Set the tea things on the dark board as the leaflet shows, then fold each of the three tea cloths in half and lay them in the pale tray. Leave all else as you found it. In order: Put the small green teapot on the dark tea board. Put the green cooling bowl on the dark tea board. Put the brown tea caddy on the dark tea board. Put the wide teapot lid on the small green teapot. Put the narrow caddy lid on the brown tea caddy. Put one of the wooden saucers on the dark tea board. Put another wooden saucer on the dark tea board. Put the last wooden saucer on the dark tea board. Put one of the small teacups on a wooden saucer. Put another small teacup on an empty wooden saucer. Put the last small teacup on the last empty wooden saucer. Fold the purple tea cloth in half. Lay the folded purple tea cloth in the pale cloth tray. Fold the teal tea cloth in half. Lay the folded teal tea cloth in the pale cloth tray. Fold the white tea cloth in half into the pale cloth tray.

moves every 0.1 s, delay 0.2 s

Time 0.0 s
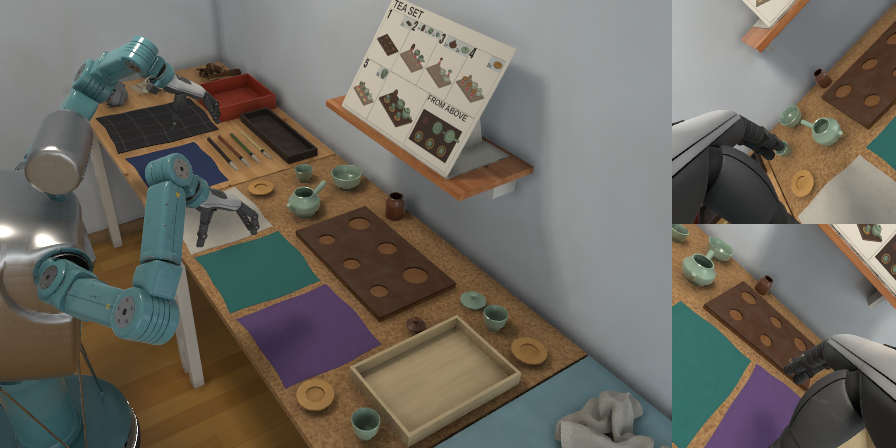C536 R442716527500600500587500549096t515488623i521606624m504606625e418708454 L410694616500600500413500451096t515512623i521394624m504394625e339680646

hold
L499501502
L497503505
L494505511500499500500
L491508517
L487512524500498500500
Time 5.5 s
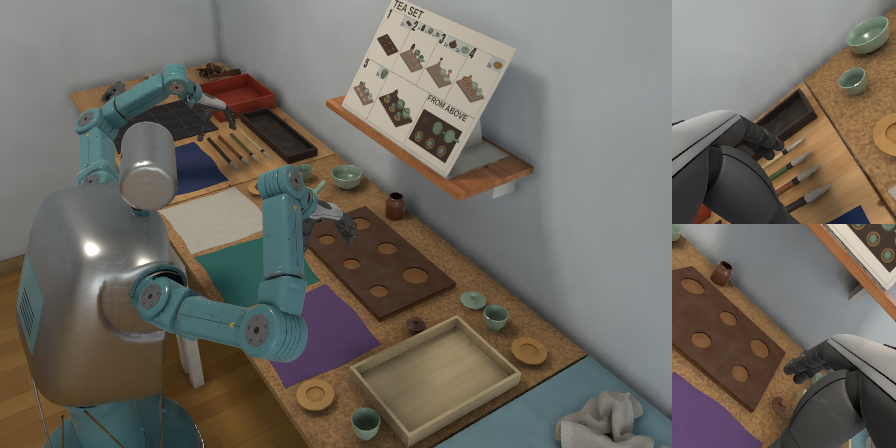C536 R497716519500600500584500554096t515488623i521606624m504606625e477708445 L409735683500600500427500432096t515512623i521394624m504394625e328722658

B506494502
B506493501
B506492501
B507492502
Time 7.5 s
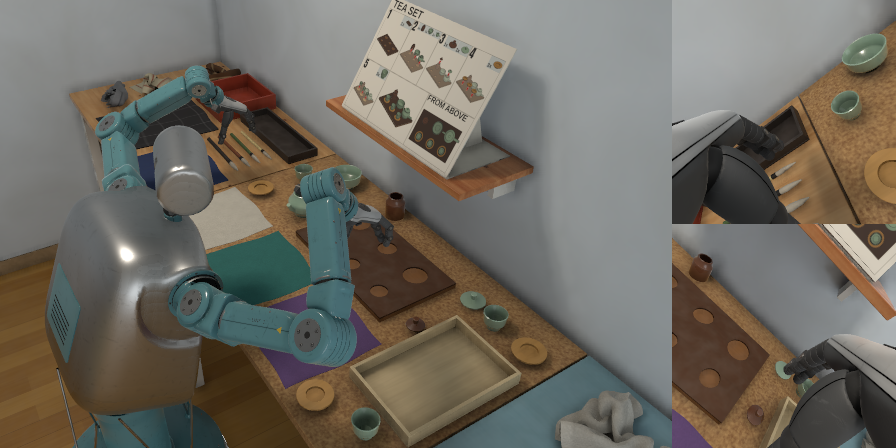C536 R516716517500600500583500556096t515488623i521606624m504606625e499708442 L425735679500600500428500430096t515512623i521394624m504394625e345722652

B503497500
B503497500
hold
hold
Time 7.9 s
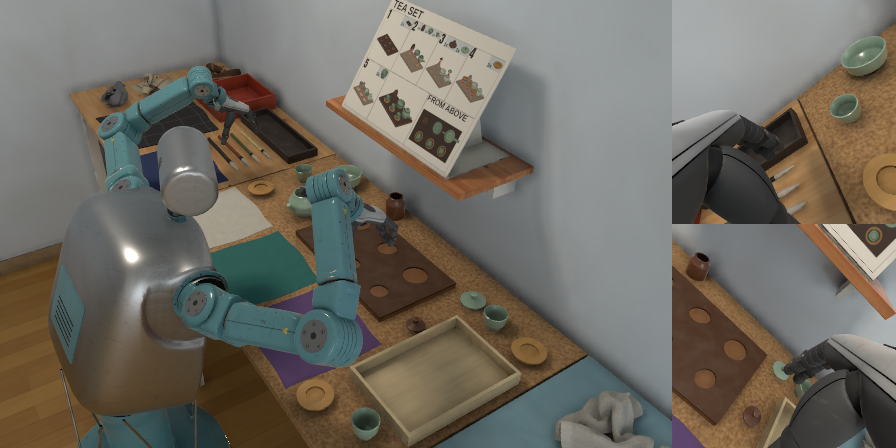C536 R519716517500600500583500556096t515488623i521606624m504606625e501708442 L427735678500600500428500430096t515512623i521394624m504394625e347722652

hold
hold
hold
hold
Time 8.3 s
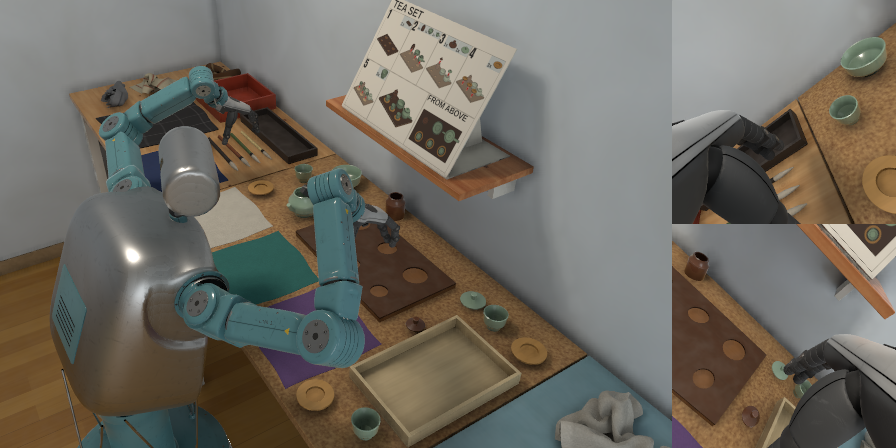C536 R520716517500600500583500556096t515488623i521606624m504606625e502708442 L428735678500600500428500430096t515512623i521394624m504394625e347722651

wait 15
Ri500501500
Rt500495498i500507497m500503498
Rt499487494i500516492m500511494
Rt498481488i500519488m500515490
Rt499481487i500518487m500520486
Rt500488489i500512489m500514489
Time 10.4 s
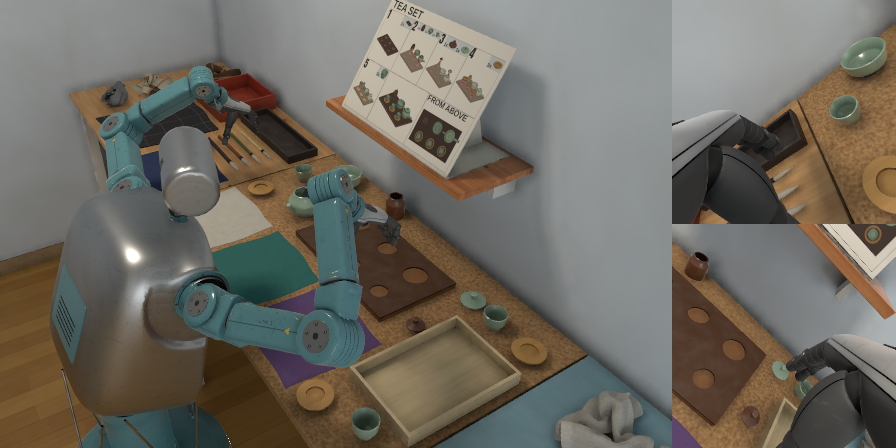C536 R520716517500600500583500556096t515480620i521615620m504613622e502708442 L428735678500600500428500430096t515512623i521394624m504394625e347722652

Ri500506493m500509493
Rt501498497
hold
R500500501i500501499
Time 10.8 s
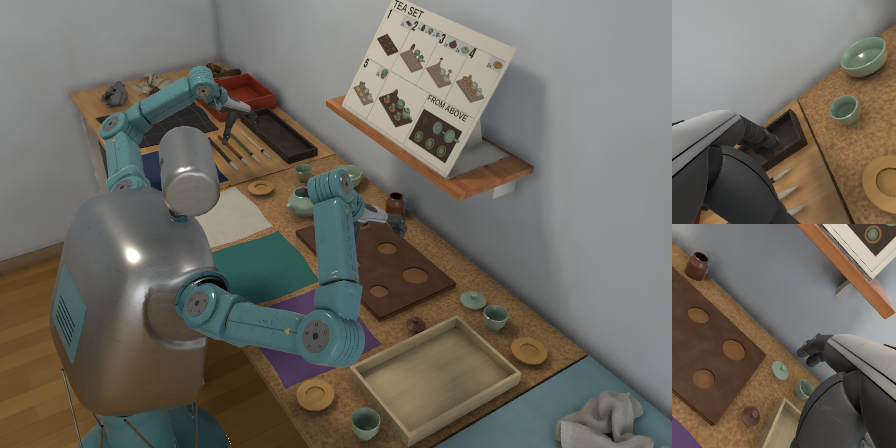C536 R520716517500600500583500556096t514465608i521629608m504629609e502708442 L428735678500600500428500430096t515512623i521394624m504394625e347722652

R498501504500499500500
R496503510500497500500i500500501m500499500
R494505518500495500500i500499501
R491507526500492500500t500501500
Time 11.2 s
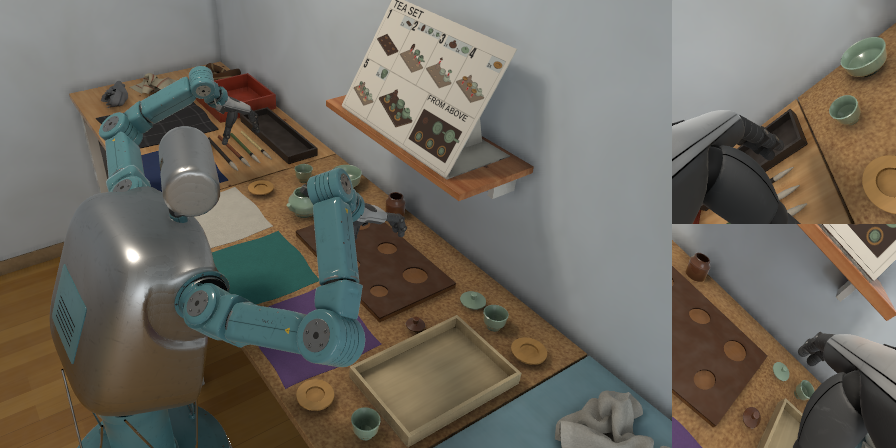C536 R519716518500600500582500557096t515464607i521630607m504630609e502708443 L428735678500600500428500430096t515512623i521394624m504394625e347722652

R488509535500490500500t500504503i500497501m500498501
R485511540500488500500t500502502i500499501m500500501
R485512542500488500500t500504504i500496503m500498501e509492526
R485512542500488500500t500499500i500501500m500500501
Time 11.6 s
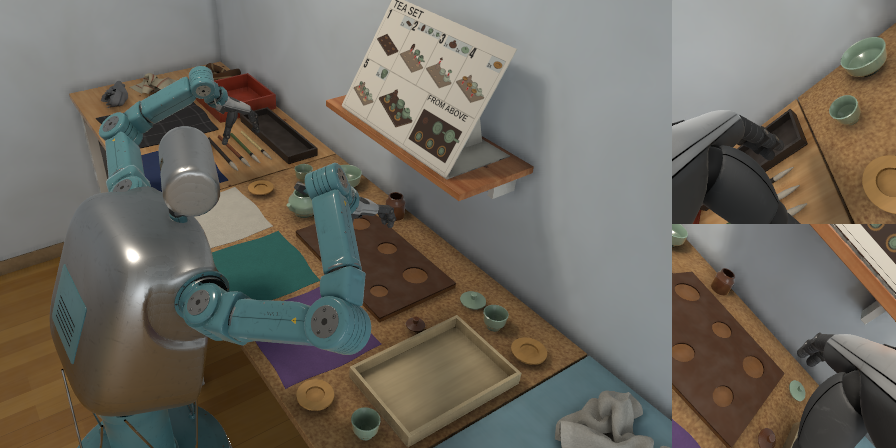C536 R515719530500600500575500567096t515466608i521627608m504629609e505706449 L428735678500600500428500430096t515512623i521394624m504394625e347722652

R485511543501488500500t500501501i500499501m500499501
R485512543501487500500t500508505i500494503m500496502
R485512542501487500500t500502502i500497502m500496503
R485511542500487500500t500504503i500497502m500498501e505496532
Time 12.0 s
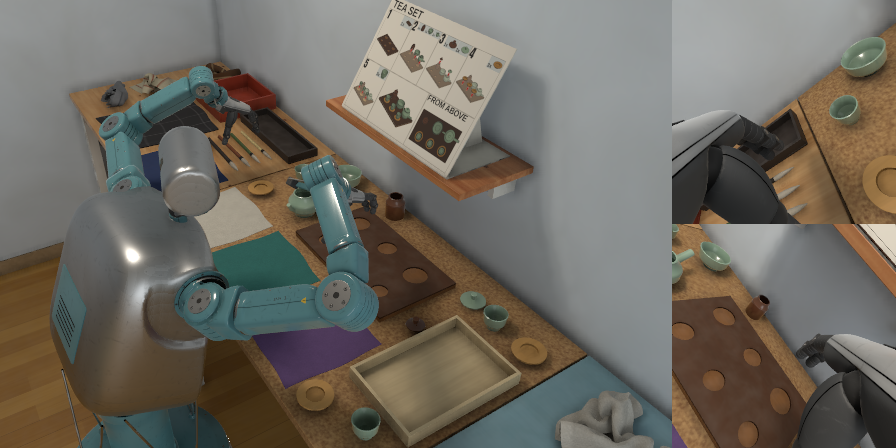C536 R508724548500600500561500579096t515467610i521627610m504628610e509703461 L428735678500600500429500430096t515512623i521394624m504394625e347722651

R485511542500488500500t500496498i500503499m500501500
R485511543501488500500t500500501i500502499m500501500
R485512543501488500500t500506503i500496502m500497502
R485512542501488500500t500502501i500497503m500497503
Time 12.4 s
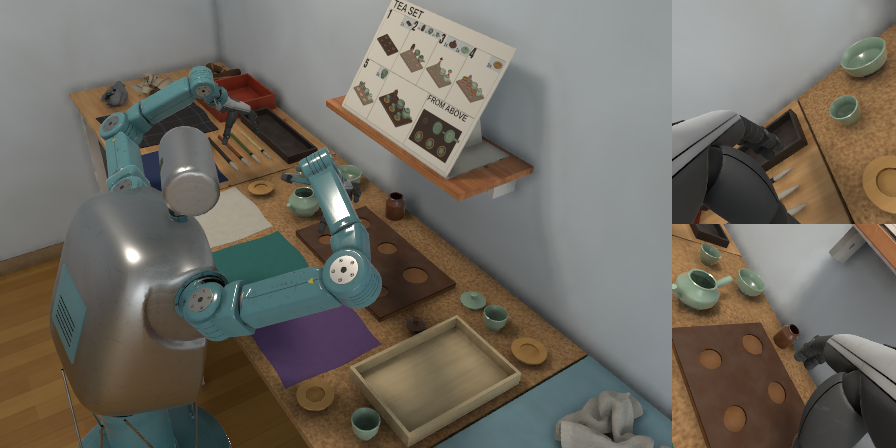C536 R502729566500600499546501589096t515470612i521624612m504626612e511702475 L428735678500600500429500430096t515512623i521394624m504394625e347722651

R485511542500488500500t500502501i500498501m500499500
R485511542500487500500t500508505i500495503m500497501e496503537
R484512542501487500500t500499500i500498502m500497503
R485512542501488500500t501500500i500498502
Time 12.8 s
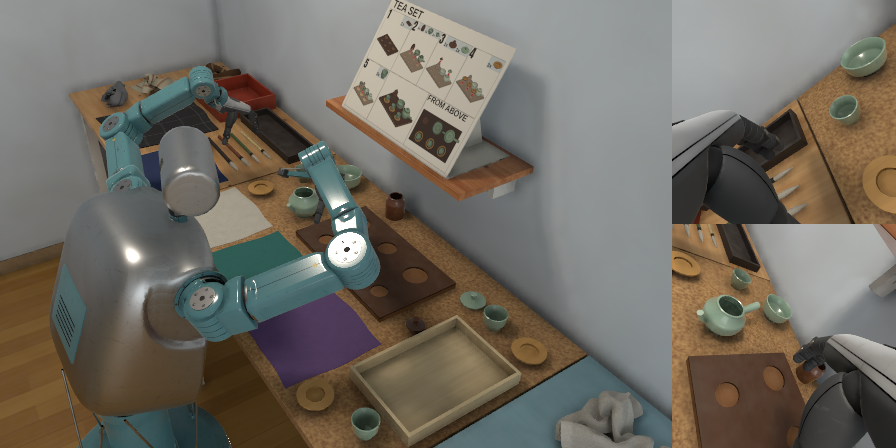C536 R495734584500600499529501596096t515474615i521621614m504623614e512704492 L428735678500600500429500430096t515512623i521394624m504394625e347722651

R485511542501488500500t500498498i500501500m500499501
R485511543501488500500t500508503i500494502m500497500
R485512543501488500500t500499499i500500501m500499501
R485512542500488500500t500501501i500499501m500499501
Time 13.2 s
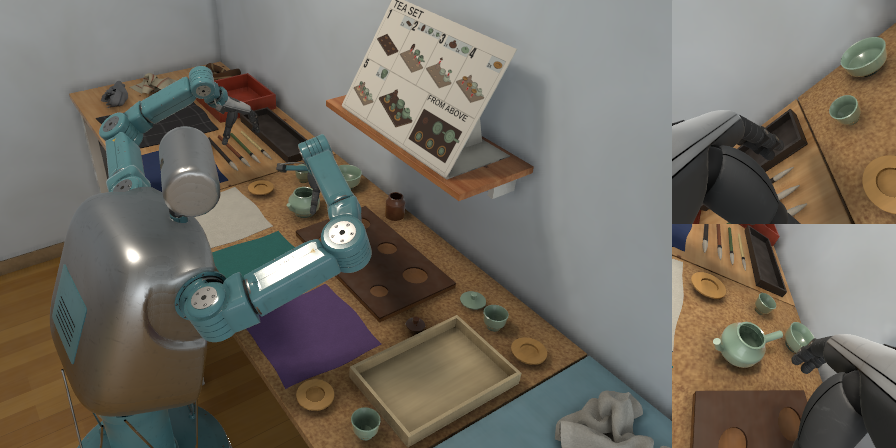C536 R489739602500600500511500599096t516476616i521619616m504620616e508706508 L428735678500600500428500430096t515512623i521394624m504394625e347722652

R485511542500487500500t500506503i500497502m500498501e478509538
R485512542501487500500t500498500i500499501m500500501e474505538
R485513541501489500500t500500501i500498502m500497503e470504537
R488516539501491500500t500506502i500495502m500498501e468509536
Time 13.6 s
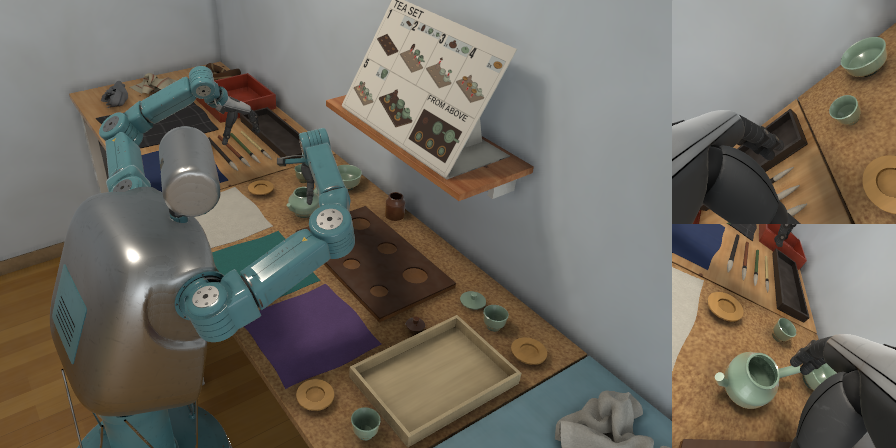C536 R483743617500600499495501600096t515479617i521617617m504619617e501711525 L428735678500600500429500430096t515512623i521394624m504394625e347722652

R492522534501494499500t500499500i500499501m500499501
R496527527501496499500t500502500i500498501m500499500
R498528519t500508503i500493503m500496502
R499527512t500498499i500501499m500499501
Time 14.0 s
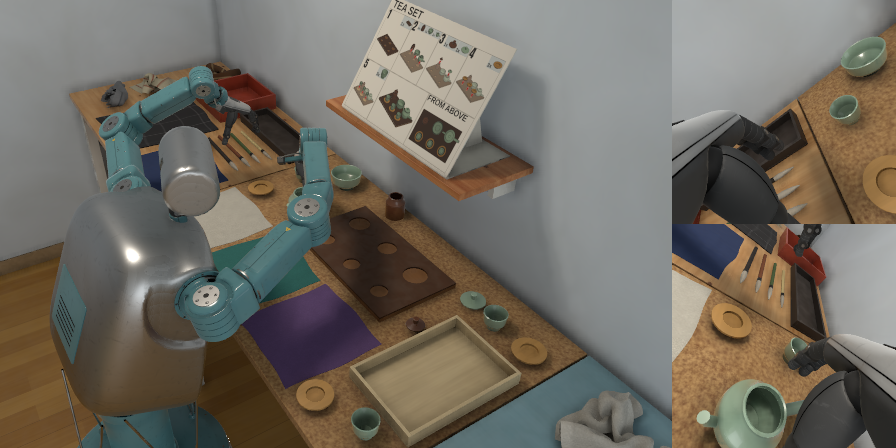C536 R478750633500600499481500598096t515482619i521613620m504616619e487715540 L428735678500600500429500430096t515512623i521394624m504394625e347722651

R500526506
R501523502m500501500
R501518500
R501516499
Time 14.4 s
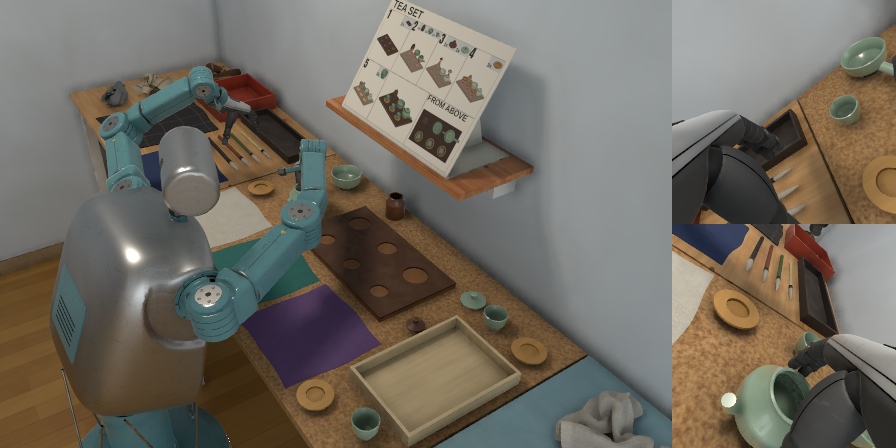C536 R477763639500600500480500598096t515480619i521614619m504617619e482722545 L428735678500600500428500430096t515512623i521394624m504394625e347722652

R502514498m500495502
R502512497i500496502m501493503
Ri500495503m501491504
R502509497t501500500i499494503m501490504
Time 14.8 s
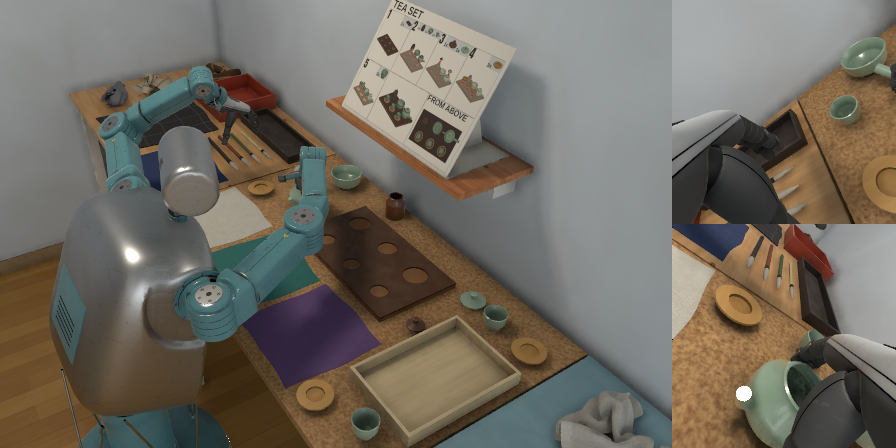C536 R477766640500600503480497598096t515478618i522618617m504621617e484725544 L428735678500600500429500430096t515512623i521394624m504394625e347722651

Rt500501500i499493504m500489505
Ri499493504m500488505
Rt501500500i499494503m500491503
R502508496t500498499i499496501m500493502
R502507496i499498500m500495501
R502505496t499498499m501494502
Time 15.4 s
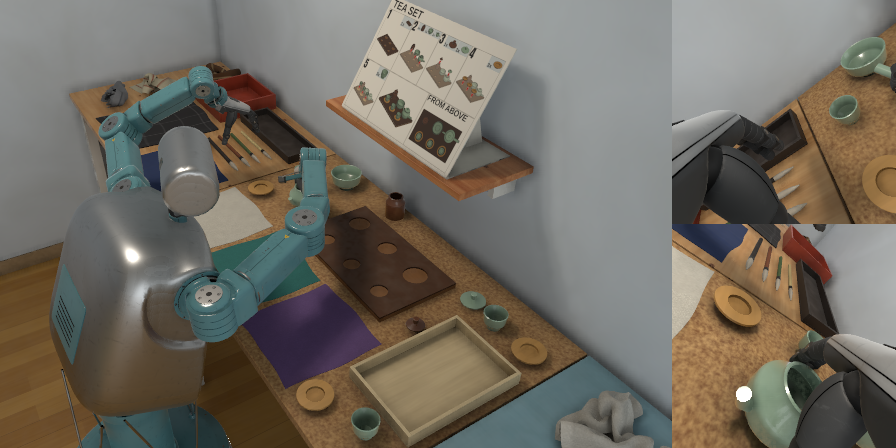C536 R477766640500600505480496598096t516479618i522618618m504620618e485726544 L428735678500600500429500430096t515512623i521394624m504394625e347722651

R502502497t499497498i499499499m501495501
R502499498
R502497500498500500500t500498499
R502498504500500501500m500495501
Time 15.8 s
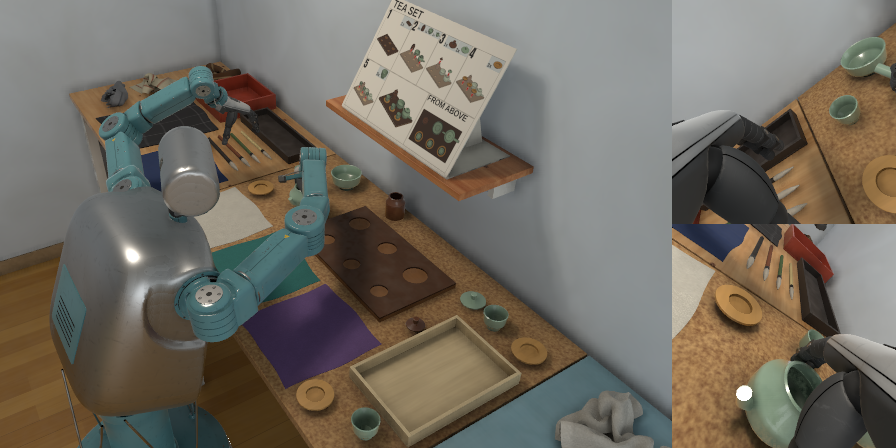C536 R477766640500600503480497598096t515476616i522619616m504621617e484725544 L428735678500600500428500430096t515512623i521394624m504394625e347722651

R501499507502499501500i499500500m500496501
R501500510503498501500i500501500m500499501
R501501510503498501500m500503500
R501502509503499501500
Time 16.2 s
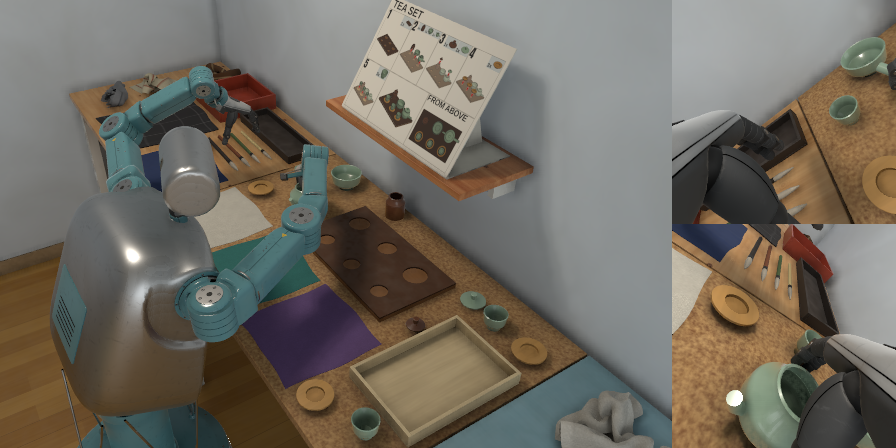C536 R478765642499600504479496598096t515475616i521617616m505616618e482725546 L428735678500600500428500430096t515512623i521394624m504394625e347722651

R501502507503499501500m500503499
R501501505
R500500504501499500500
R500500502501500500500
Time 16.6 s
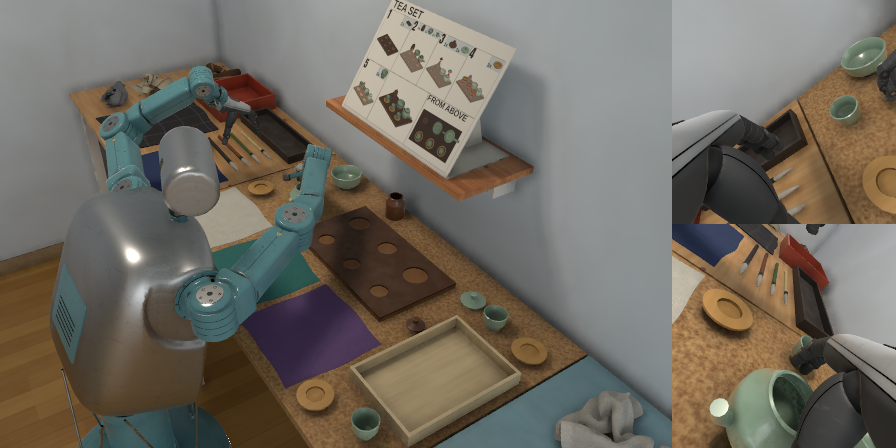C536 R478766645497600507477492597096t515475616i521619616m505618618e477727549 L428735678500600500428500430096t515512623i521394624m504394625e347722652

hold
hold
hold
Rm500499500
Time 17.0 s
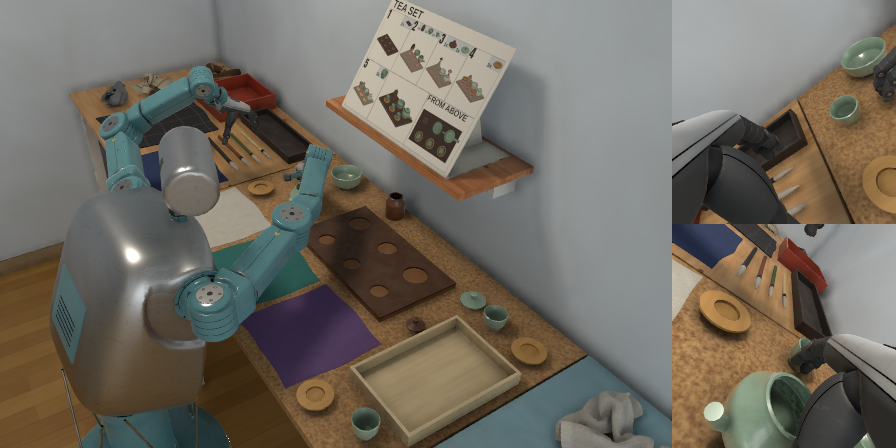C536 R478766646497600509477490597096t515475616i521618616m505619617e476727549 L428735678500600500428500430096t515512623i521394624m504394625e347722652

R500501500t500502501i500499501m500497502
R500503500t500504502i500499500m500499500
R500505500t500512505i500494503m500496501
R500506500t500502502i500496503m500496503
R500505500t500501501i500498502
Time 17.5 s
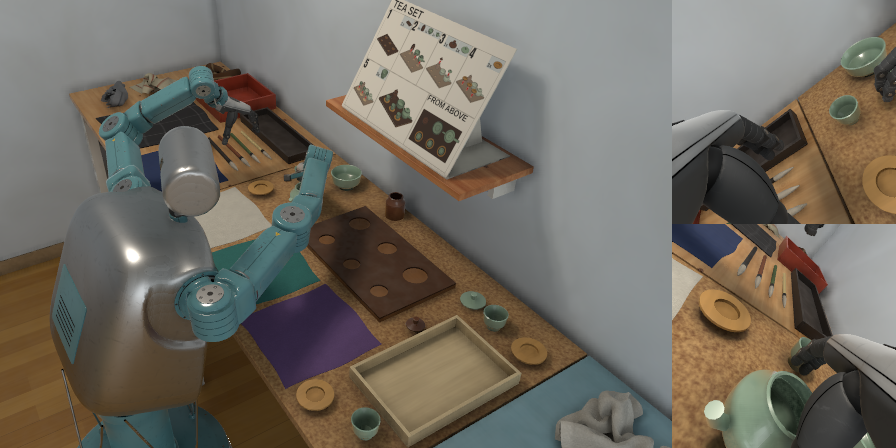C536 R478766647497600509476490597096t515476616i521618616m505618618e476727549 L428735678500600500428500430096t515512623i521394624m504394625e347722651

R500504500t500499500i500498502m500497503
Ri500497502
R500501500t500502500i500497501m500498500
Rt500512503i500491503m500494501
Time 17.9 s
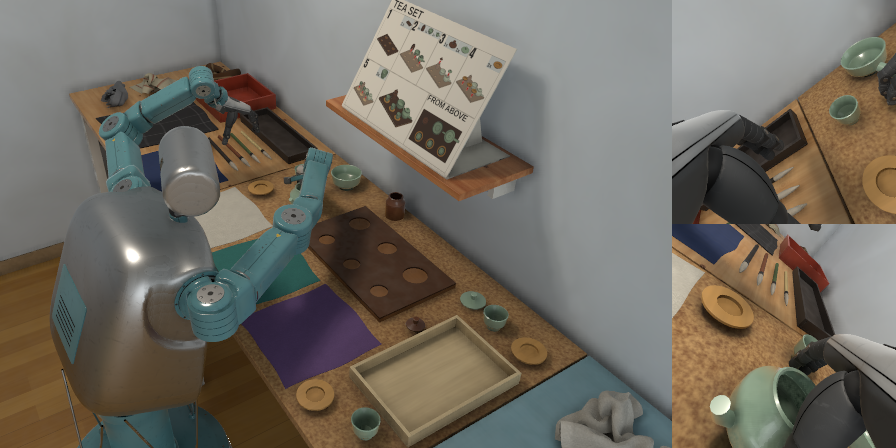C536 R478768647497600509476490597096t515481619i521614619m505614621e476728549 L428735678500600500428500430096t515512623i521394624m504394625e347722651

Rt500503501i500498501m500499500
Rt500509503i500495502m500497501
Rt500514503i500492502m500496501
Rt500498500i501500501m500498502
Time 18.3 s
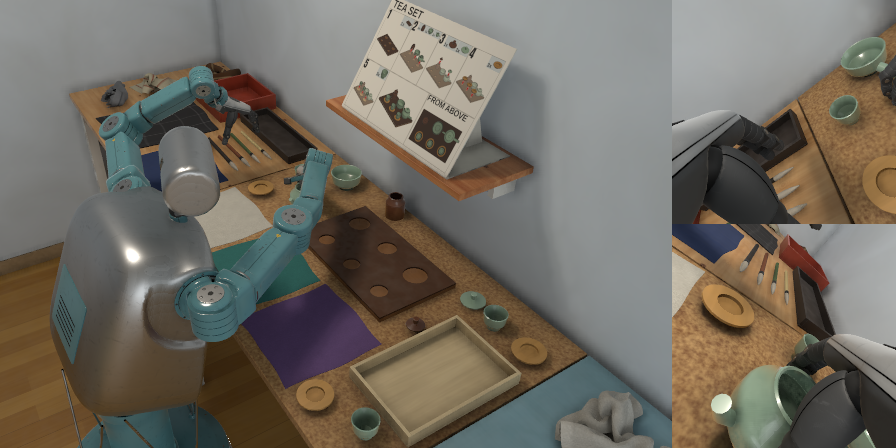C536 R478769647497600509477490597096t515488621i521607622m505609622e476728549 L428735678500600500428500430096t515512623i521394624m504394625e347722651

Rt500494500m500499502
Rt500489498i500499502m499499502
Rt500494498i500497502m499497501
Rm500496500
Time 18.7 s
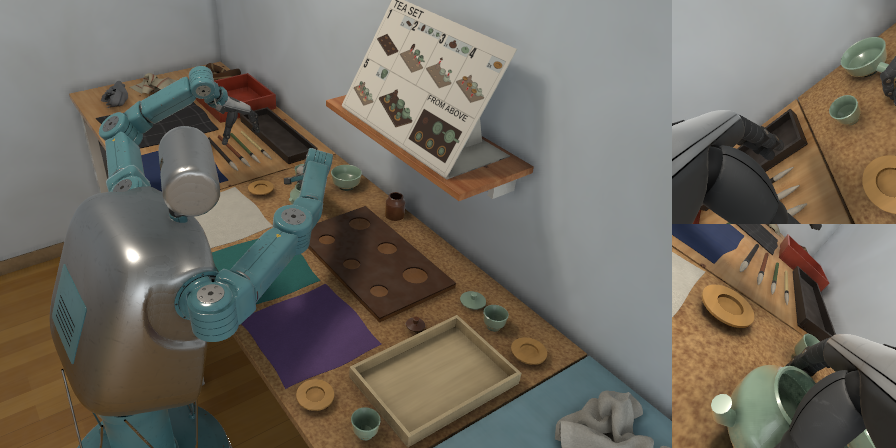C536 R478769647497600509476490597096t515490623i521607623m505607624e476728549 L428735678500600500428500430096t515512623i521394624m504394625e347722651

Rt500498499i500496501m500494500
Ri499500500m500494500
Ri500501500m500494501
Rm500494500
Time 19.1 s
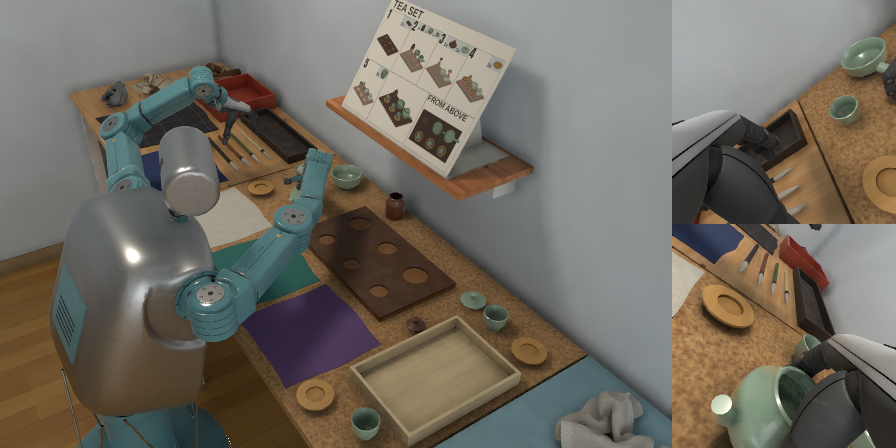C536 R478769647497600509476490597096t515484621i521603625m504603625e476728549 L428735678500600500428500430096t515512623i521394624m504394625e347722651

Rm500495500
Rm500495500
Rt500503501i500497501m500499500
Rt500510503i500493502m500497500
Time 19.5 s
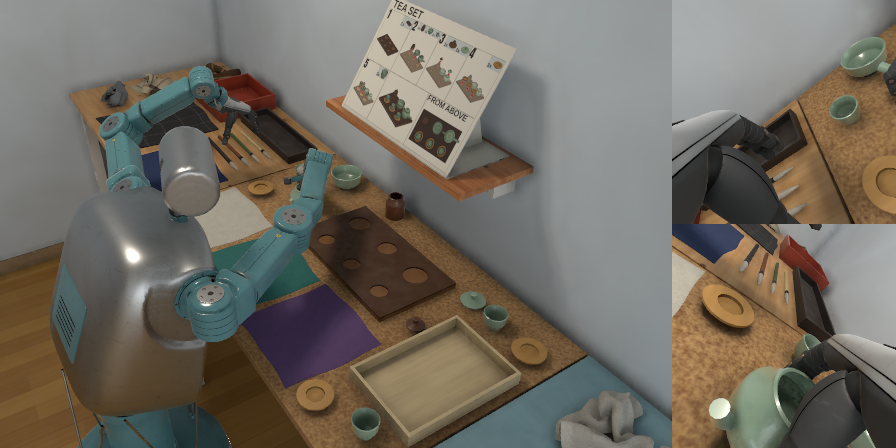C536 R478769647497600509476490597096t515484621i521604625m504596625e476728549 L428735678500600500428500430096t515512623i521394624m504394625e347722651

Rt500517504i500488503m500495500
Rt500518503i500488502m500494500
hold
Rt500520504i500485499m500487499
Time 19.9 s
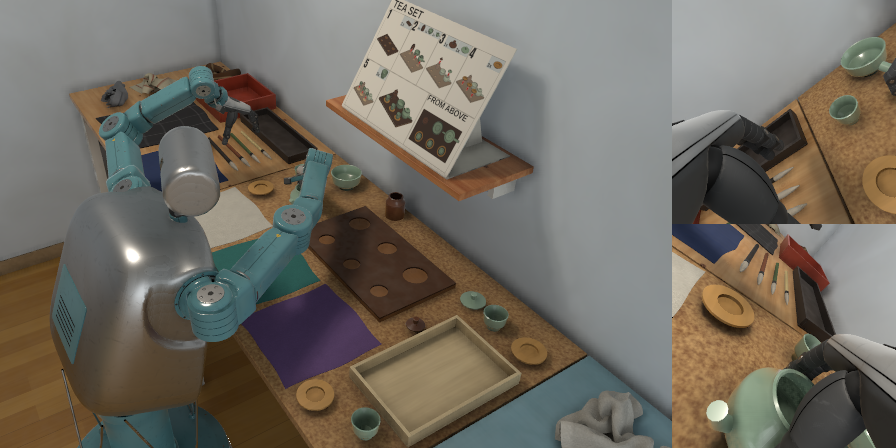C536 R478769647497600509476490597092t515489623i521599626m504594625e476728549 L428735678500600500428500430096t515512623i521394624m504394625e347722651

Rt500521504
Rm500487499
Ri499489500
hold
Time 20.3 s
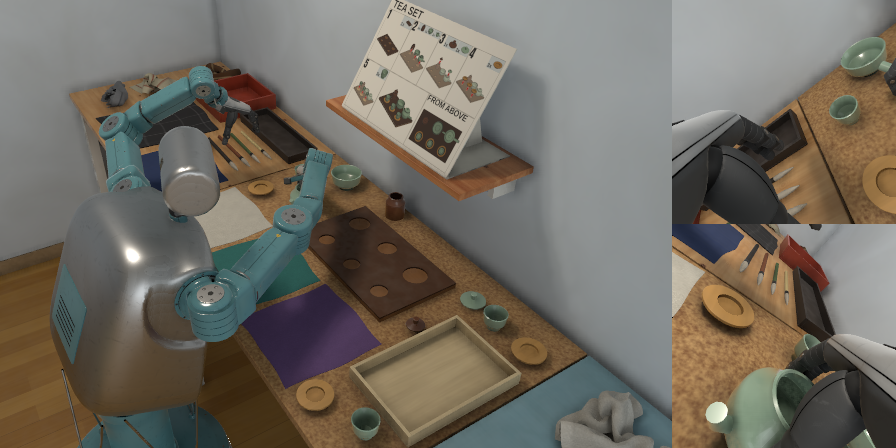C536 R478769647497600509476490597086t515492624i521593626m504592625e476728549 L428735678500600500428500430096t515512623i521394624m504394625e347722651

hold
R501499500
R501497500
R501493499
R500489499
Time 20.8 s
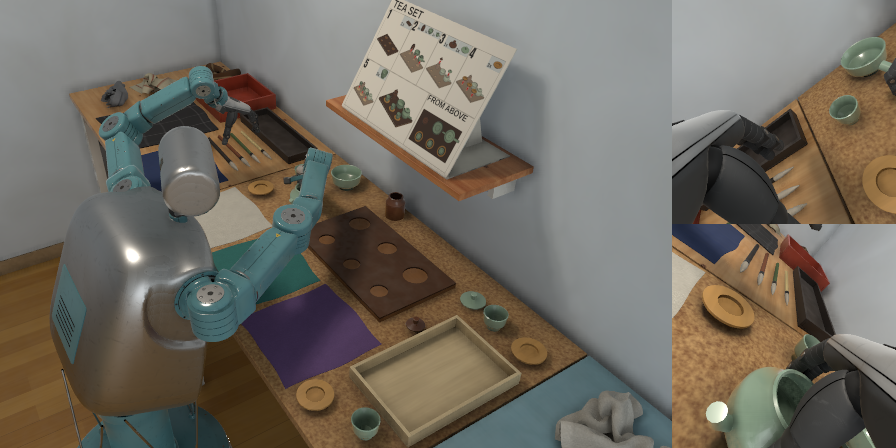C536 R478768646497600509476491597086t515492624i521593625m504592625e476728549 L428735678500600500428500430096t515512623i521394624m504394625e347722651

R501484498
R502482496
R506482493500503500500e514488491
R509484490500506500500e521488486
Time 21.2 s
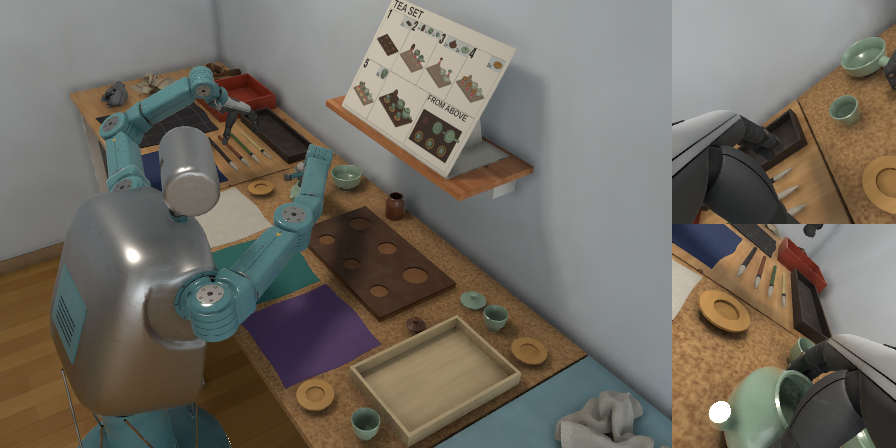C536 R478765646497600509476490597086t515492624i520593625m504592625e477726549 L428735678500600500428500430096t515512623i521394624m504394625e347722651

R513489486500509500500t499521503i500488501e527490481
R515495483500511500500e529491478
R518498481500513500500
R518499480500514500500
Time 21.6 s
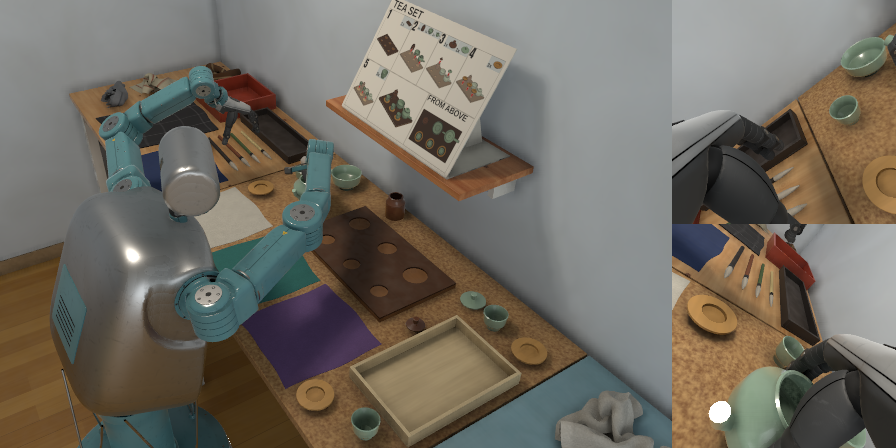C536 R482758642498600509484490598086t515492624i520593625m504592625e485722543 L428735678500600500428500430096t515512623i521394624m504394625e347722651

R518499479500514501500
R518500480500514501500
R518499480500514500500
R518499480500514500500e512486481
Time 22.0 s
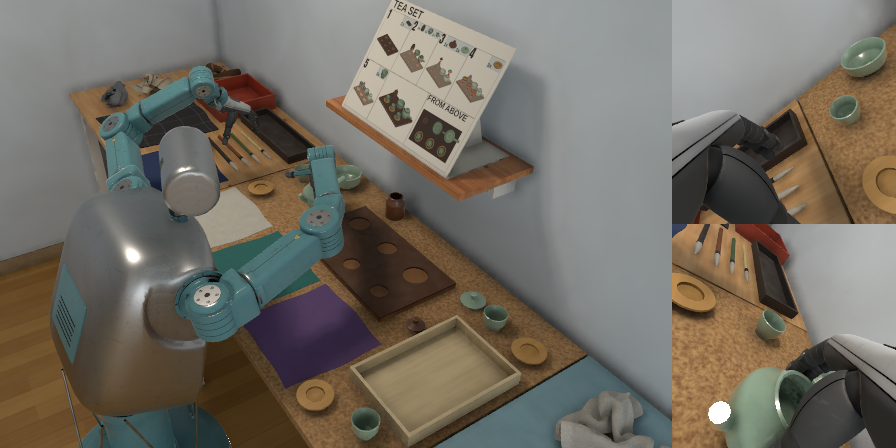C536 R489758634500600510504490599086t515492624i521593626m504592625e496718533 L428735678500600500428500430096t515512623i521394624m504394625e347722651

R518499480499514500500
R518499480499513500500
R518499480500513500500
R519499480500514500500
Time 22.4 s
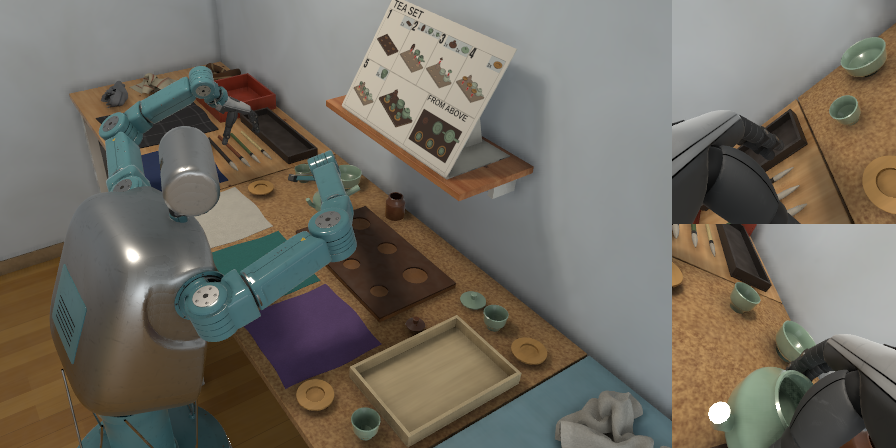C536 R497758626501600510524490597086t515492624i521593626m504592625e501713525 L428735678500600500428500430096t515512623i521394624m504394625e347722651

R519499480500514500500
R518499481500514500500
R518499481499514500500e504492487
R518499480499514500500t499520503e503491489
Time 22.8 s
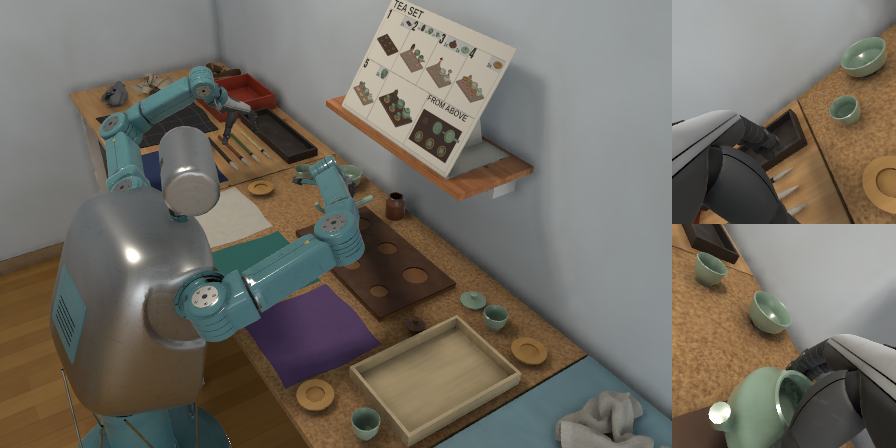C536 R505758617503600509542490590086t515492624i521593626m504592625e505711518 L428735678500600500428500430096t515512623i521394624m504394625e347722651

R518498480500514500500e504493487
R518499480500514500500e504495488
R519499480500514499500e503495490
R518500480499514500500e503496489
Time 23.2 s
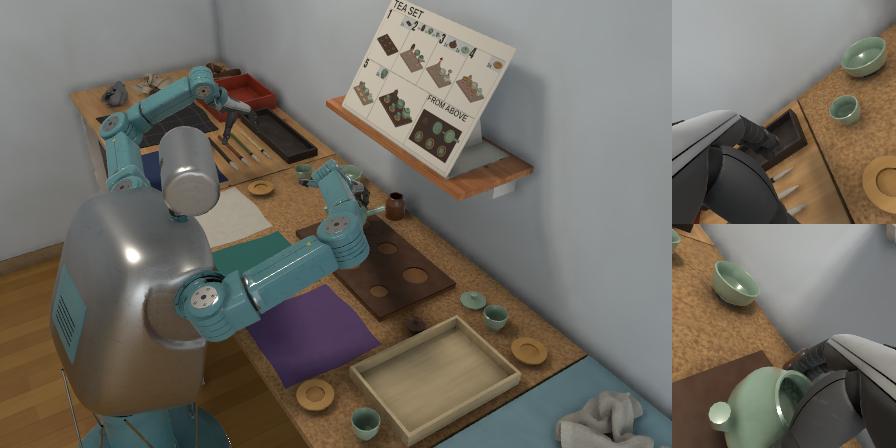C536 R513758609505600508560491579086t515492624i521593626m504592625e507708513 L428735678500600500428500430096t515512623i521394624m504394625e347722651

R518499480499513500500e503497489
R518499481500513500500e503498490
R518498481500514500500e502497492
R518499480500514500500e501495493
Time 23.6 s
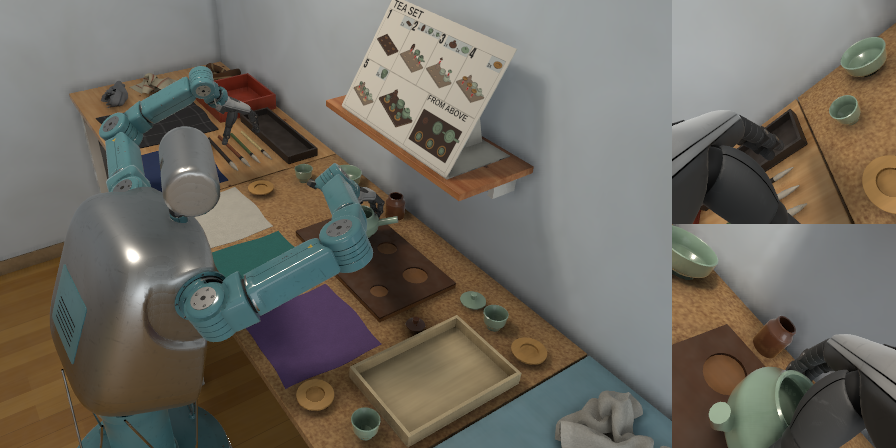C536 R521758601506600507575491566086t515492624i521593626m504592625e509707508 L428735678500600500428500430096t515512623i521394624m504394625e347722652

R519500480499514500500
R518499480500514499500
R518499480500514499500
R518499480500514500500
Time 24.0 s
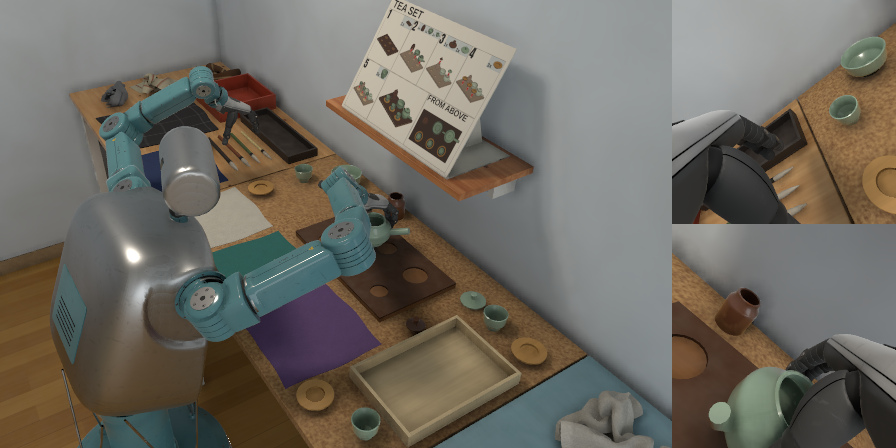C536 R529758592508600505586491550086t515492624i521593626m504592625e509705504 L428735678500600500428500430096t515512623i521394624m504394625e347722652

R518499481499514500500t498519503i501488501
R518499481499514500500
R518499481500514500500
R519499480500514500500e501499495
